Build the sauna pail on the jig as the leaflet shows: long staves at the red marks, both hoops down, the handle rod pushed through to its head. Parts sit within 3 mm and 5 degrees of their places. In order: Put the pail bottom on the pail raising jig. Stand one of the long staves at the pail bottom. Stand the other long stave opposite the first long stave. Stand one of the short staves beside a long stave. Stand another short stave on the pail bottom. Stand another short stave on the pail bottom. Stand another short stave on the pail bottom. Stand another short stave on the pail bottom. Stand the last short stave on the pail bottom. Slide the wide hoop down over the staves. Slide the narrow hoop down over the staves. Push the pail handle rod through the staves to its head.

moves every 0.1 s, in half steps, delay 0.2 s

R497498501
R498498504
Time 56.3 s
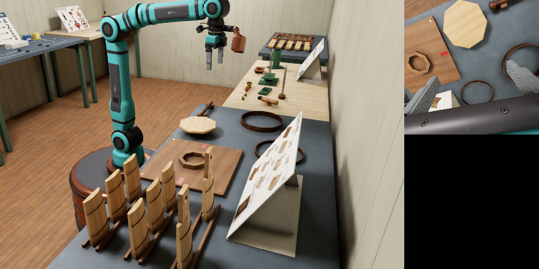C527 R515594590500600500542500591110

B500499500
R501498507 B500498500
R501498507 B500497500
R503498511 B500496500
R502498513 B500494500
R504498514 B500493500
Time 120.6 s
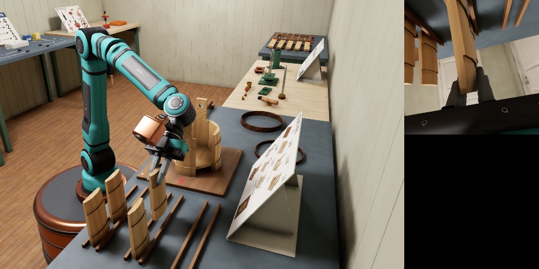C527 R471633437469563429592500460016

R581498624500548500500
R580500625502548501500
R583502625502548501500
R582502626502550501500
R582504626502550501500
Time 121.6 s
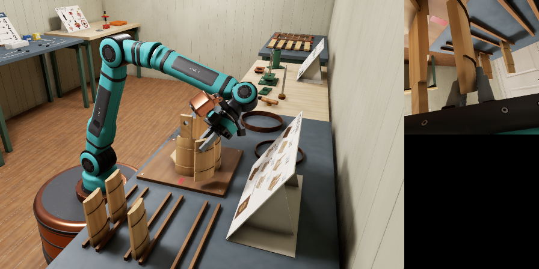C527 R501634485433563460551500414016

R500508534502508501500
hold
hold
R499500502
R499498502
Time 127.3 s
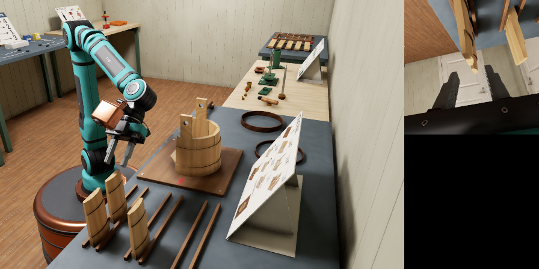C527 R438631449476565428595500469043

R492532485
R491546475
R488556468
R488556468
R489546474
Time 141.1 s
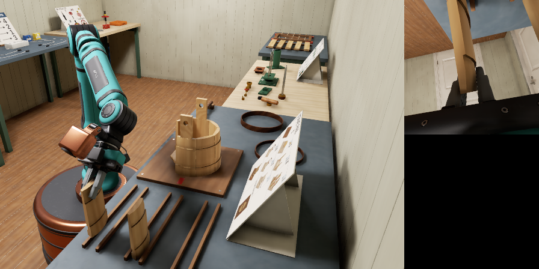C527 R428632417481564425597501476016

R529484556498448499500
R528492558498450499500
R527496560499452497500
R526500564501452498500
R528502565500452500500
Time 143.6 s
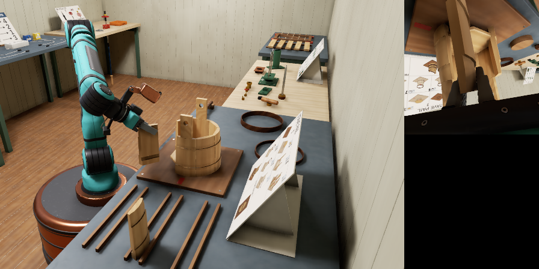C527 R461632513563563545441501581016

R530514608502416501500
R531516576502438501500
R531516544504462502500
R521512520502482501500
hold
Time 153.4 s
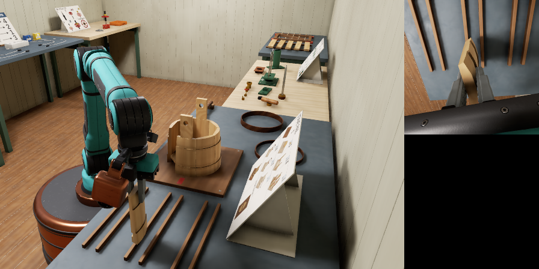C527 R460634418499600500600501494016

R505484587501408498500
R505484587500408500500
R505484587500406500500
R504484589500406500500
R504484589501406498500
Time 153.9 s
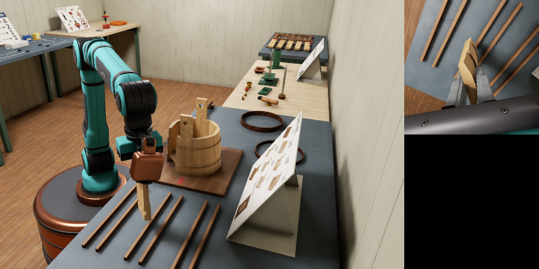C527 R461631435500600500583500556016

R505484587501406498500
R503484586501406498500
R505486587500406500500
R505486587500408500500
R505484587500408500500
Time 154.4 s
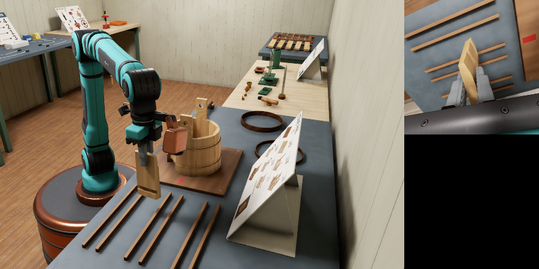C527 R462628452500600500531500595016

R505484587502408501500
R503484586502406501500
R503484586500406500500
R505486587501406498500
R504484589501406498500
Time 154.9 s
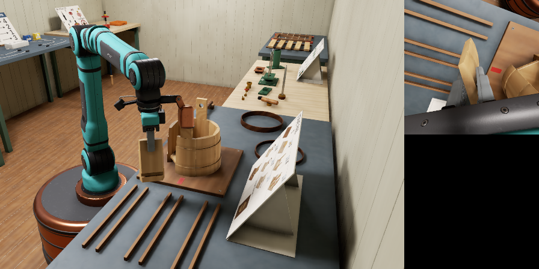C527 R463626469500600500465500594016

R504486589502406501500
R505486587502408501500
R505486587502408501500
R504486584500408500500
R504492584500406500500
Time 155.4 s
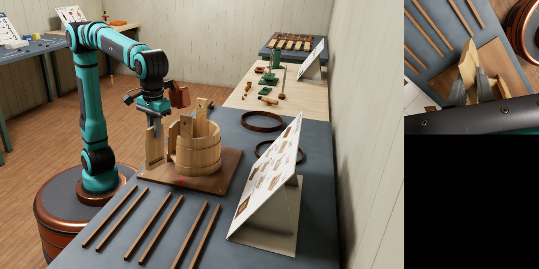C527 R464624487500600500415500553016

R503502579500406500500
R504522573502406501500
R503542561502410501500
R509564546500422500500
R516576529500440500500
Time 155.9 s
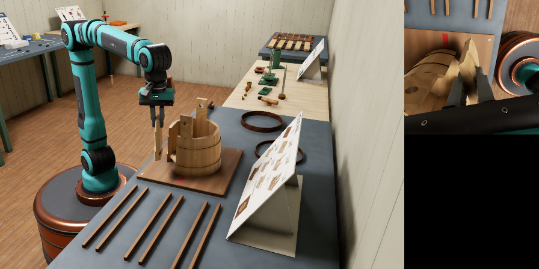C527 R464625503500600500401500489016

R521566520500462500500
R522546514500480500500
R515524510
hold
hold
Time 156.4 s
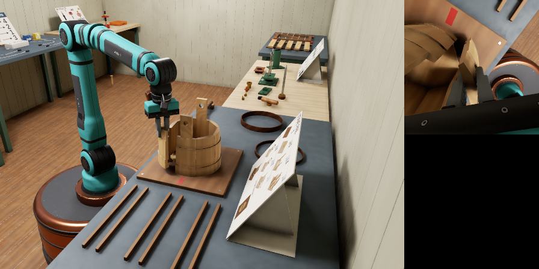C527 R468638508500600500410500456016

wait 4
R498498499
hold
hold
R499498502500498500500
hold
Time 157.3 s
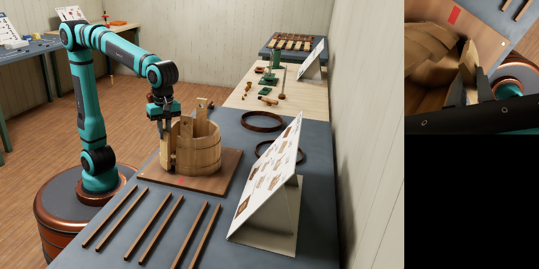C527 R468639508500600500410500456016

hold
hold
R504504505
R512512507502500501500
R521518511
R525520513
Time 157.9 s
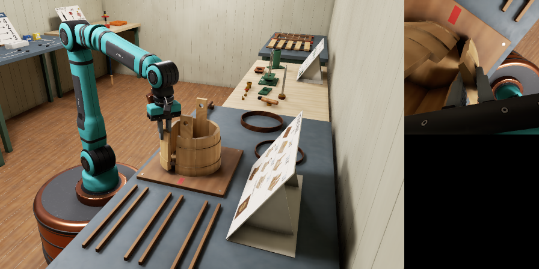C527 R469639509500600500411500455016

R525514513
R522506514
R517500511
R513498509
hold
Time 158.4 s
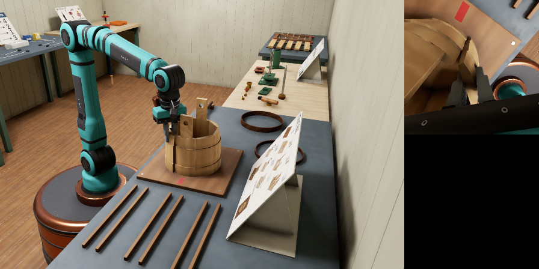C527 R474642511499600501411499455016

R505498503500500500519
hold
R499498502501500498500
hold
hold
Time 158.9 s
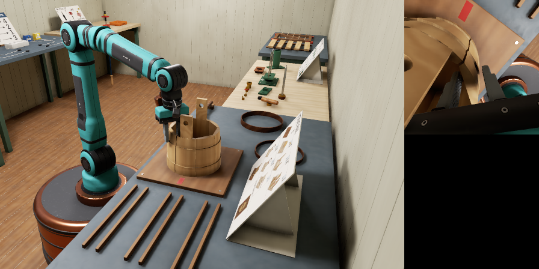C527 R475642511499600501411499455035

R499498502
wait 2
R499486502
R497470501
R497440501
R505416503500504500500
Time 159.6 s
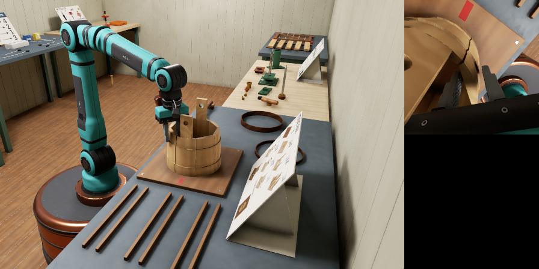C527 R475641512500600501411500455035

R536414517505518503500
R574428536513536505500
R609458550521552507500
R627480560524560506500
R636496565527564505500
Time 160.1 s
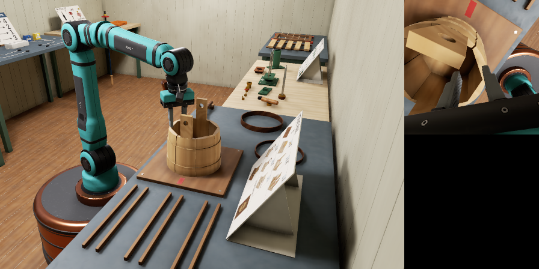C527 R484627516498600507405500470035

R639502566527566501500
R641502567528568499500
R642502570527568496500
R640502578529568493500
R636504585528570490500
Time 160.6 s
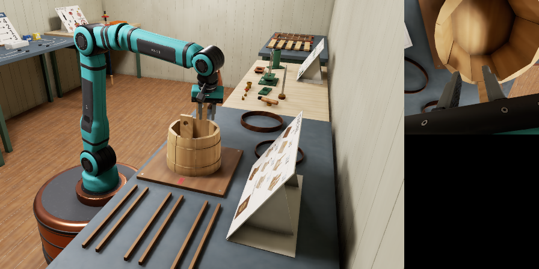C527 R512627529503597524401499515035

R631502594528572486500
R625502600525572484500
R616500609524572481500
R608500616523572478500
R597500623521572475500
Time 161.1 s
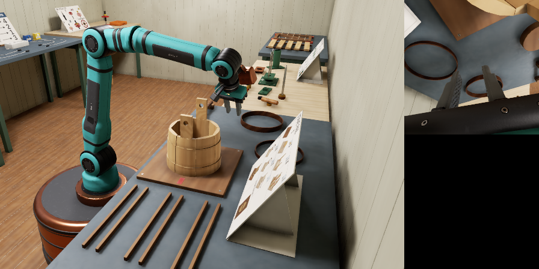C527 R538628548525591534420499560035

R588500627519570474500
R580500630514568474500
R575500630513568473500
R569504624508568473500
R563510618506566472500
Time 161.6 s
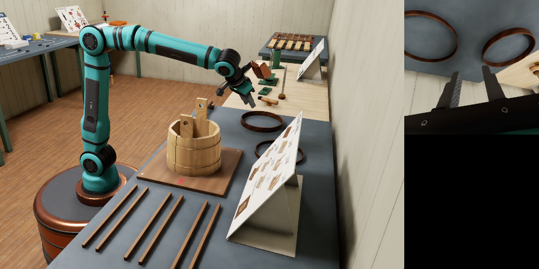C527 R556628573553581525458499591035

R552518601505558473500
R540526581503548477500
R532534563502540480500
R526538553501536482500
R521546541500532484500
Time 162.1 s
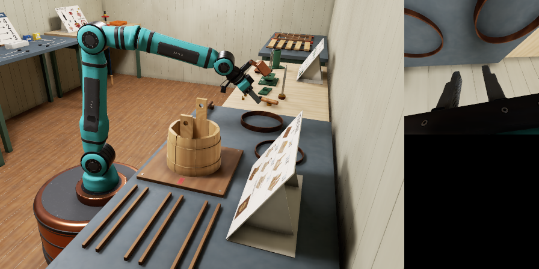C527 R566633592571571503496500600035

R513554530499528486500
R510560519498524487500
R508564515499524490500
R506576510499520490500
R502590505499518493500
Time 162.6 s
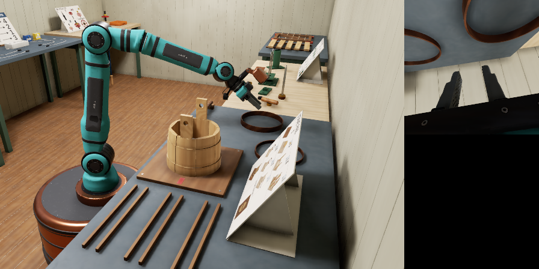C527 R570644599576564487517500599035

R499584502
R497564501
R496538500
R496518498
hold
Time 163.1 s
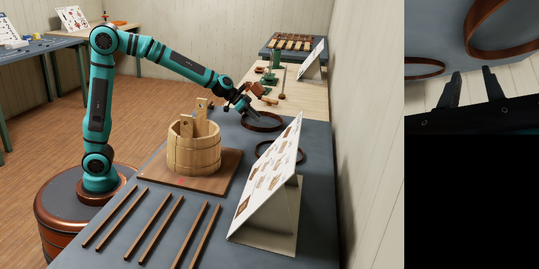C527 R570660599577561481524500597035

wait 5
R498496499
hold
R496496498
R496496498
hold
R498496499
hold
R498500499
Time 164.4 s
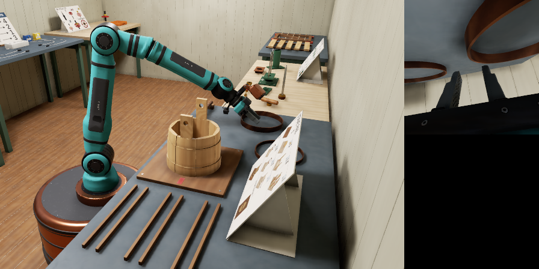C527 R570661599577561481524500597035

R504508497
R508520498
R516536495
R519544494
R517542493
R512530495
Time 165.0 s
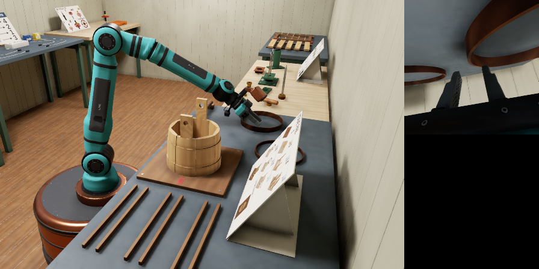C527 R573666599577561481524500597035

hold
hold
hold
R498498499500500500465
hold
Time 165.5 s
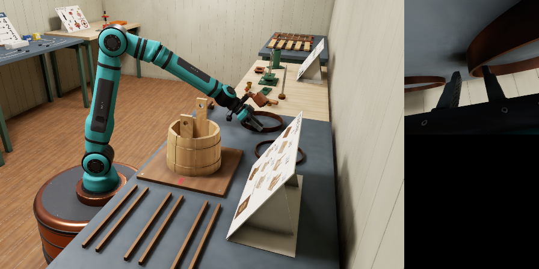C527 R575670598577561481524500597035

hold
hold
hold
hold
R496484500
R493468501
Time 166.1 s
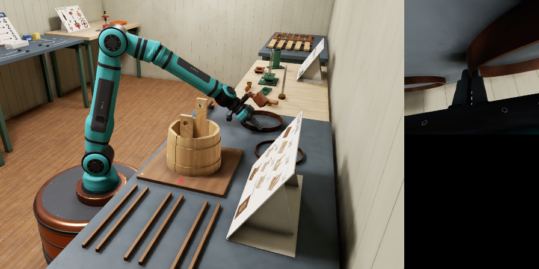C527 R575670598577561481524500597004

R493438501
R494410499
R496382498501504498500
R494364494501508498500
R483358486500514500500
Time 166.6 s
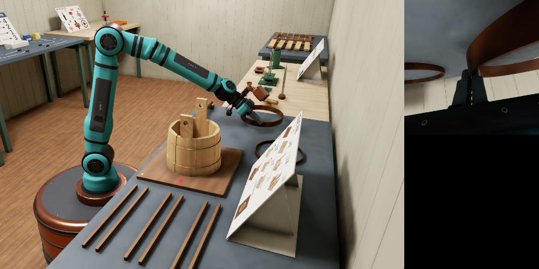C527 R574658598577561480525500597004

R467360473500518500500
R447370455500520500500
R429384439499522497500
R413404425498524499500
R402420417500524500500
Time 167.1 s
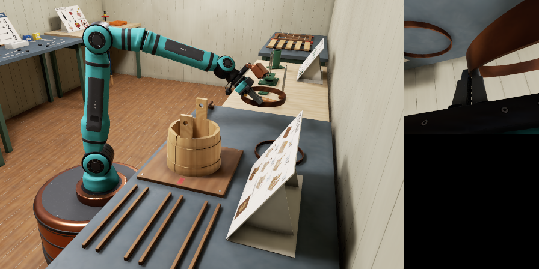C527 R567631592574561472536500593004

R394436410500524500500
R390444406500524500500
R388448405500524500500
R388452405500524500500
R386452404500524500500
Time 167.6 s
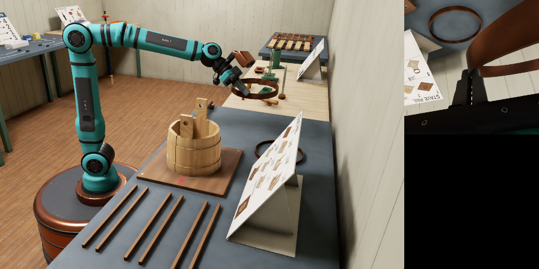C527 R547618574569561460550500586004

R386452404500524500500
R386452404499524502500
R388452405499526502500
R387452407499526502500
R387452407498524499500
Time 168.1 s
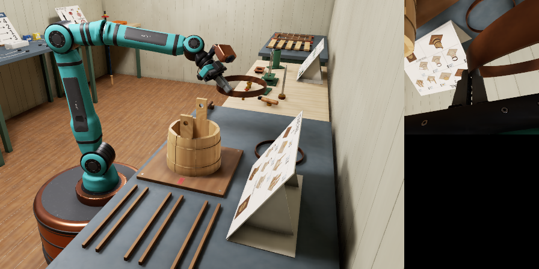C527 R525608554561561450564500577004

R387452407498524499500
R385450406498524499500
R385452406500524500500
R385452406499524502500
R387452407499524502500
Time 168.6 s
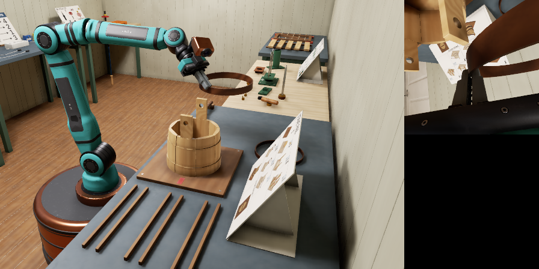C527 R503599535552561440575499566004

R387452407499526502500
R385454406500526500500
R388462409498526499500
R405494423498522499500
R429532443497518501500
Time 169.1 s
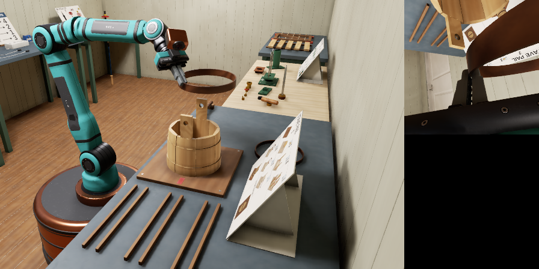C527 R481590515542561433585499552004

R457564465499512502500
R477578483
R491570495500504500500
R496554500
R497532501
